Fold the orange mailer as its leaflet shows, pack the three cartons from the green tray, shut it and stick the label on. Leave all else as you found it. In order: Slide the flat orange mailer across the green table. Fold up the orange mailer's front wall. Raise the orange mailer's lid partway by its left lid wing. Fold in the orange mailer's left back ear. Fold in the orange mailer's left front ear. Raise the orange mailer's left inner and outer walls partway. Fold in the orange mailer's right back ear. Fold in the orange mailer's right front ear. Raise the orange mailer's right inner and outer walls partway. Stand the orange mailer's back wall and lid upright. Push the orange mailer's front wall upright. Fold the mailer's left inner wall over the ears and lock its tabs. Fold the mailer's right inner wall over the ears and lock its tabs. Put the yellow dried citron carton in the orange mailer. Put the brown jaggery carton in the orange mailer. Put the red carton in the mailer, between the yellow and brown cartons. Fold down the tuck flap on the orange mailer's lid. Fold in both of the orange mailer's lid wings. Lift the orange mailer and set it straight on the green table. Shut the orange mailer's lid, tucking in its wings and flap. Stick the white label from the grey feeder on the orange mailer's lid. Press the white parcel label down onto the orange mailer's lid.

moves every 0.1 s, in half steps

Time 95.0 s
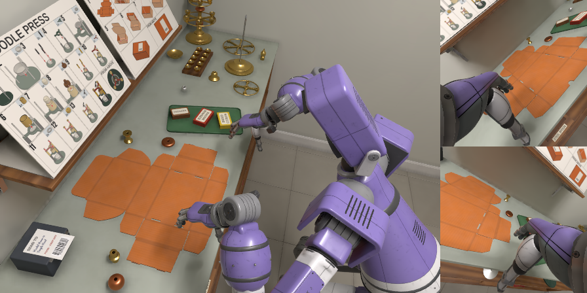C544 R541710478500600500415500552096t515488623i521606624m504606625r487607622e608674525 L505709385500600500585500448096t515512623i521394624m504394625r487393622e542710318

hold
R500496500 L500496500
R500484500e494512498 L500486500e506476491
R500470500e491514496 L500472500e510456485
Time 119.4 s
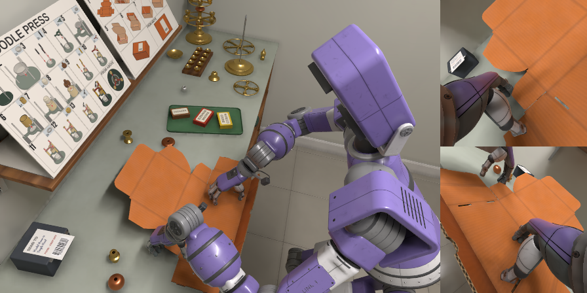C544 R527742437507600501402507484074t515503624i522591625m503594625r488591622e594701500 L485738385523597489587474458073t515497625i521409626m504409625r488408622e545706329

L533484524504512506500
Rm498505502 L535460503508524512500
Ri499500500m499502503 L537454504509530515500
Rm500500503 L536460517511532515500i501502500
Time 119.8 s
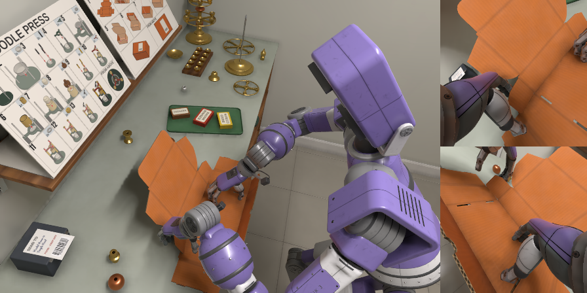C544 R527742437506600501401506484076t515503624i521590626m502598625r488591622e594701500 L492730387512599491580485442073t515497625i521408625m504409625r488408622e549707325

Rm500498503 L530474534511532515500
Rm501496503 L522486548514532514500
Rm501495503 L511504554514530512500
Rm502494502 L501520556514530512500
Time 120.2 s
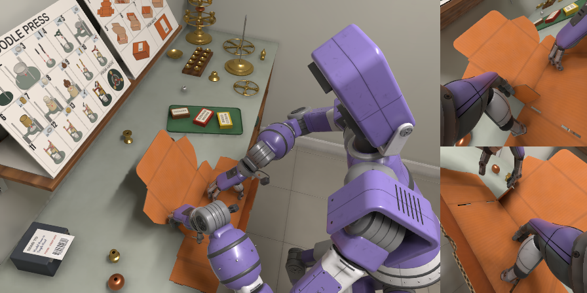C544 R526742437506600501401506485076t515503624i521590625m502597626r488591622e594701500 L496729397500600500566500425072t515497625i521411625m504409625r488408622e552708323

Rm502493502 L488536551515530510500
Rm502492502 L482536538513526510500i501498500
Rm502490502 L495500507504506501500
Rm502489502 L510456474491484494500i500497500
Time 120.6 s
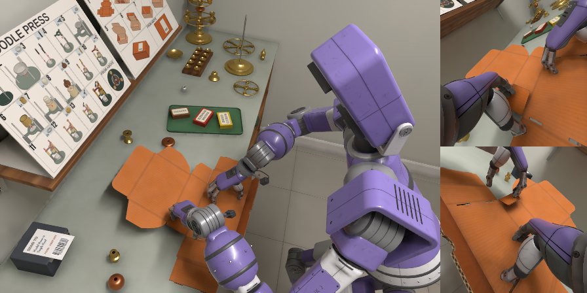C544 R526742438506600501401506485075t515503624i521590625m503597625r488591622e594701500 L494731402497600505557506418072t515497625i522410626m504409625r488408622e553710325

L515438452487476490500e487486488
Rm501488501 L511442440489476489500
Rm501487501 L506450431490480492500i499500500
Rm501486501 L507460429491486494500i500501500
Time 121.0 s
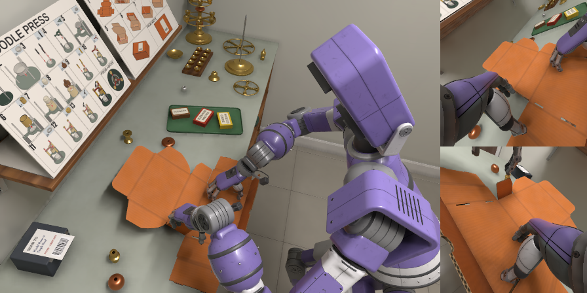C544 R526742438506600501401506485075t515503624i521590625m504596625r488591622e594701500 L497719388502600497570497428073t515497625i521409625m504409625r488408622e551706320

Rm501485501 L519492447500504500500
Rm501484501 L535526467509522504500
Ri500501500 L542540476512530507500
Rm501485501 L543542479511530509500
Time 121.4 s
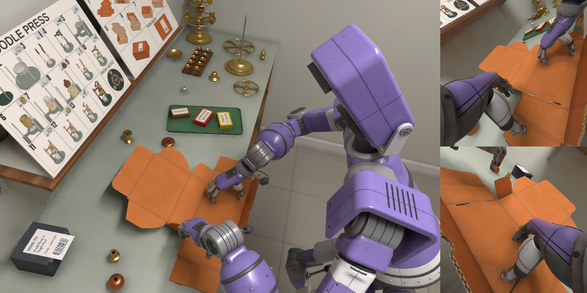C544 R526742438506600501401506485073t515503624i521591625m504592625r488591622e594701500 L505724381498600504557504418073t515497625i521409625m504409625r488408622e561704308

L543542479511530509500
L546542477510528506500
L559540481509522504500
L574538487507516503500e577492471
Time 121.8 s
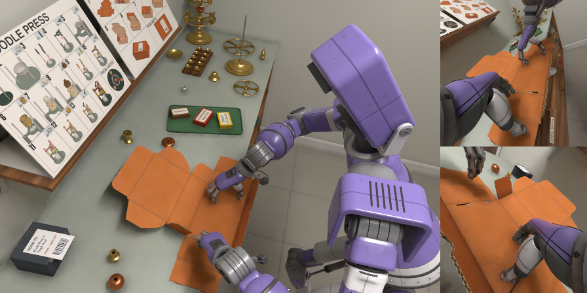C544 R526742438506600501401506485071t515503624i521591625m504588625r488591622e594701500 L517732377495599512540513410073t515497625i521409625m504409625r488408622e576702298

Rm501491501 L578530499
Rm500493501 L574520515500502500500
L546502540
Rm500495501 L519490559
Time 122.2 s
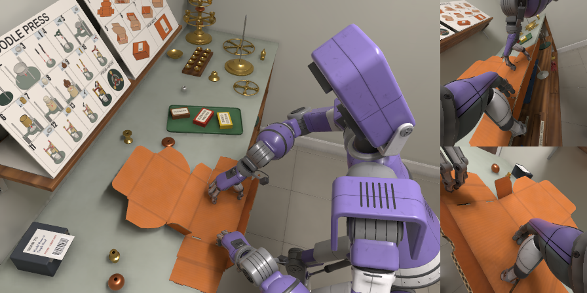C544 R526742438506600501401506485071t515503624i521591625m504587625r488591622e594701500 L530735382494599513538514409073t515497625i521409625m504409625r488408622e587703297

Ri501499500 L502488542
Rm500496501 L500494515
Rm500497501
Rm500498501
Rm500499501
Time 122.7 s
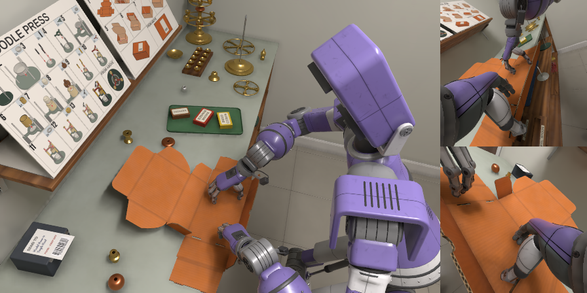C544 R526742438506600501401507485072t515503624i521592625m505587625r488591622e594701500 L530734386495599513538514409073t515497625i521409625m504409625r488408622e585707301

Ri501498500m499500501
Rm499500502 L498502499
Rm499501502 L500504500
Ri501497501
Rm499502502
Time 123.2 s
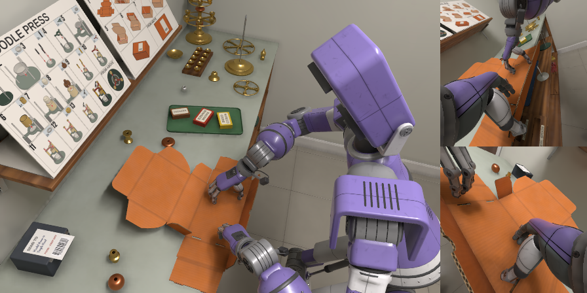C544 R526742438506600501401507485072t515503624i521592625m504588625r488591622e594701500 L530734386495599513538514409073t515497625i521409625m504409625r488408622e585707301

Rm499503502
hold
Ri501496501m500504502 L484494507499504502500
L456482517497510503500
Rm499505502 L444476531495514502500
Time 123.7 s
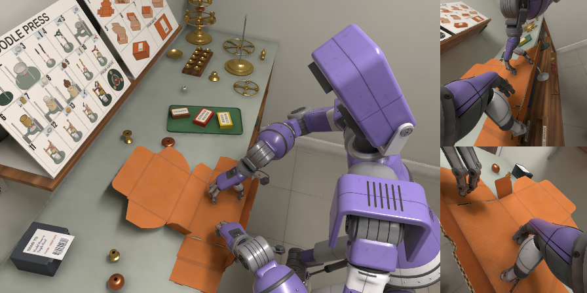C544 R527742438506600501401507485072t515503624i521592626m504588625r488591622e594701500 L526732388494599512535513407073t515497625i521409625m504409625r488408622e579707302

L452476550496514505500e424518555
Ri501495500m499506501 L471478566495512507500
Rm499507502 L490484574495512507500
L509494573496512505500t500497500
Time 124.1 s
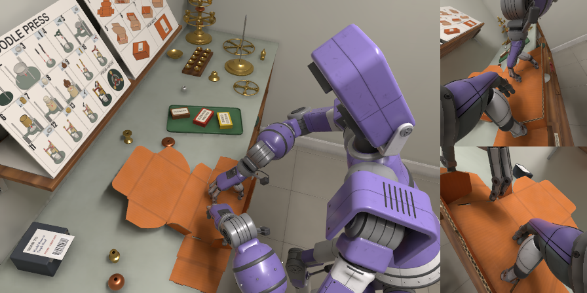C544 R526742438506600501401507485072t515503624i521592625m504588625r488591622e594701500 L519728400491599509525511404075t515499624i521409625m504409625r488408622e564711316

Rm500508502 L531504568496512505500
Ri500495501 L546512557496512505500t500496500
Rm500509502 L558520543496512505500
L532508517t501497500
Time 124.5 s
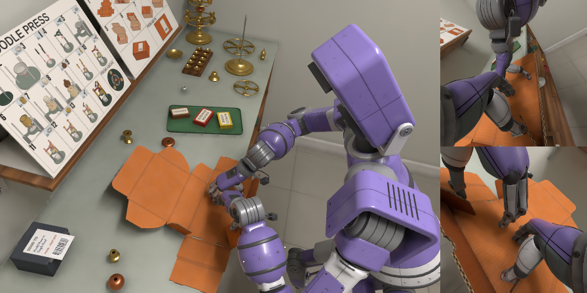C544 R527742438506600501401507485072t515503624i522591626m504588625r488591622e594701500 L529730413488599506515508401073t514497624i521409625m504409625r488408622e563715325

Ri500495500m500510501 L477478488503496499500
L444460462504490495500
Ri500494500 L445456443505490493500t501500500
Rm500511501 L456460428504490495500t500501500e496472451
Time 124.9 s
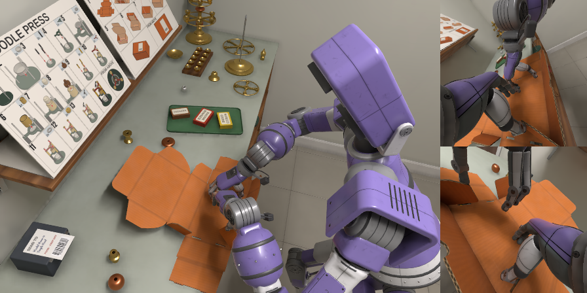C544 R527742438507600501401507485072t515503624i522591625m504589625r488591622e594701500 L522723406490599508520510403071t515495624i521409625m504409625r488408622e559712320

L466470419503492497500e512472442
Rm499512502 L476486421508498497500t500501500e531472435
L484502427518506499500t500501500e553476433
L487514430526512500500e565480440
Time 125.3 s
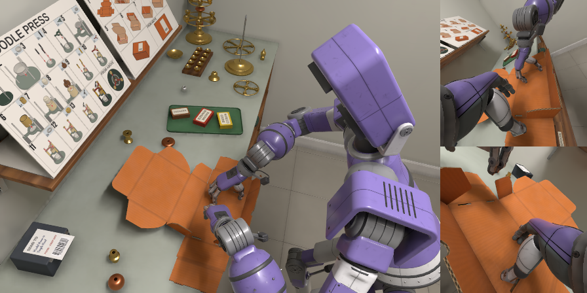C544 R527742438507600501401507485072t515503624i521591625m504589625r488591622e594701500 L516719389491598516521517404072t515496624i521409625m504409625r488408622e566706307

Ri499494501m500512502 L488518433528514500500e562486454
Rm500512502 L487516430528514500500e553492470
Ri499496500m500513501 L488516433529514499500
L488524433528514500500
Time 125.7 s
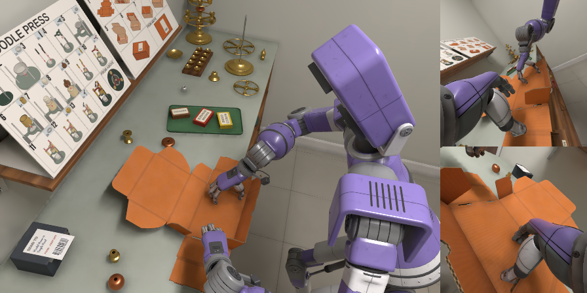C544 R527742437507600501401507485072t515503624i521589626m503590625r488591622e594701500 L514722375494592538512538408072t515497624i521409625m504409625r488408622e578704299

L486540432523512501500
Ri500497500m501513501 L485556440517510500500
Ri500498500m501514501 L486572454
L489582478
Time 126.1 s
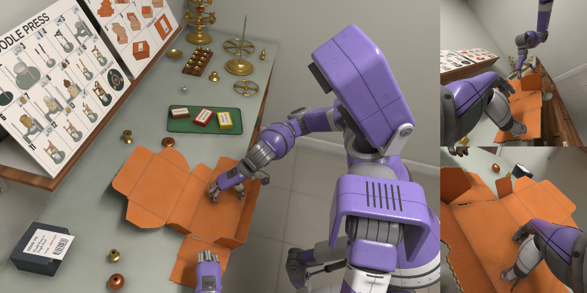C544 R527742438507600501401507485071t515503624i521589625m504590625r488591622e594701500 L512733362496586550505551414072t515497624i521409625m504409625r488408622e582707301

L494584504
Ri499499501 L498550521498502499500
L502494527496504499500
Rm501514502 L507450526494506500500
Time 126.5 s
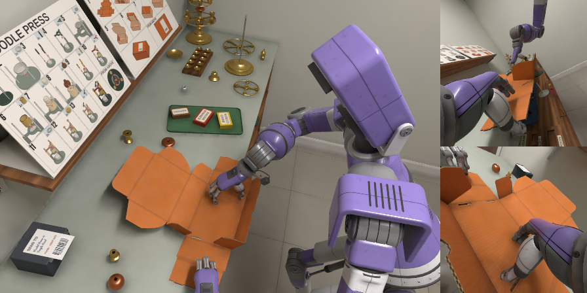C544 R527742438507600501401507485072t515503624i521589626m504591625r488591622e594701500 L512743365498587550504550413073t515497624i521409625m504409625r488408622e581710305

L508432523491508501500
Ri499500500 L508428527492510499500
Rm501513501 L509430536494512500500
Ri500501499 L510434545494512500500
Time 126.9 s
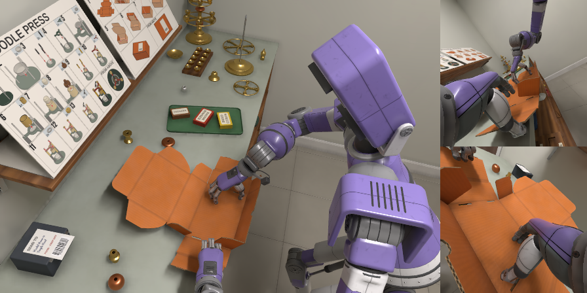C544 R527742438506600501401507485072t515503624i521589626m504591625r488591622e594701500 L514727371501590544497544410074t515499624i521409625m504409625r488408622e576705301

L511436554492510499500t500498501
Rm501512501 L510440567491510501500t500497501
Ri500501500 L509448575491512501500t500496501
L511454584491514501500
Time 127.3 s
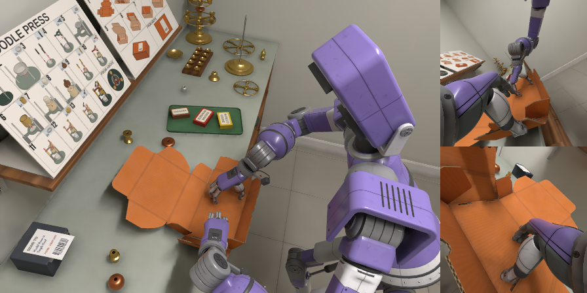C544 R527742438507600502401507485073t515503624i521590625m504592625r488591622e594701500 L517714384504593537489537408074t516498625i521409625m504409625r488408622e565703304

L513462591493514501500
Rm500512502 L514474598493514501500t499497500
Rm500511502 L514492598491514501500
L513508600491512501500
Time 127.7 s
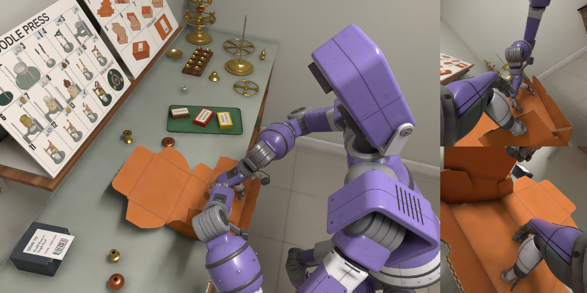C544 R527742438507600502401507485073t515503624i521590625m504592625r488591622e594701500 L521709405507595530479530407073t516497625i521409625m504409625r488408622e550704318

L513524600490514503500
Ri501501501m500511502 L506518554497508503500
Ri501501500 L493492475504496500500
L483478413510488497500t498497500
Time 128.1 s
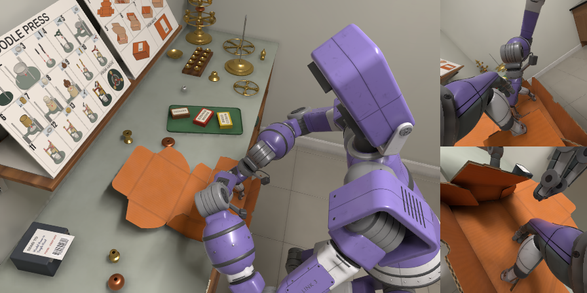C544 R527742438506600501401507485073t515503624i521590626m505592625r488591622e594701500 L522710414507596526475527407072t515496625i521409625m504409625r488408622e545704326

Rm499511502 L480484395512486496500e552490415
L480494395512486496500e561490419
Rm500511502 L480502395510486497500t501500500e563486424
Ri499500500 L479496397507488499500
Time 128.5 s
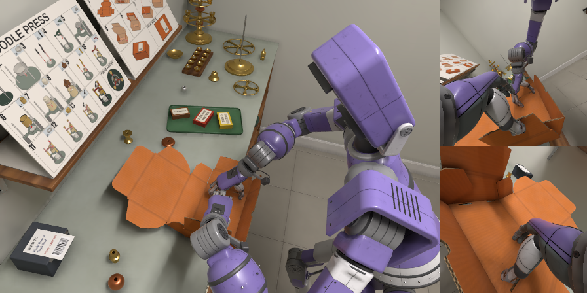C544 R527742438506600501401507485073t515503624i522591625m504591625r488591622e594701500 L518708391505593535485536408071t514495625i521409625m504409625r488408622e558702308

L480482401505492498500t501502500
L485480425503496499500
Rm500510502 L491490468
L495498491
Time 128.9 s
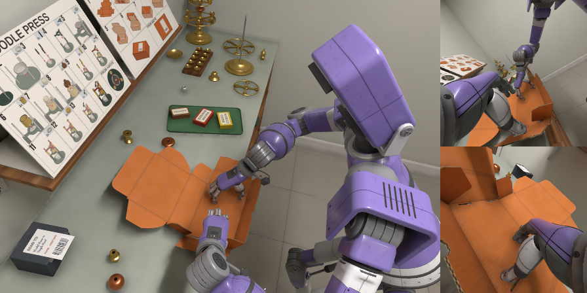C544 R527742438506600501401507485073t515503624i521591625m504591625r488591622e594701500 L516704376504592538489538408073t515497625i521409625m504409625r488408622e564698299

hold
hold
L500508517493486497500
L502512533487474495500
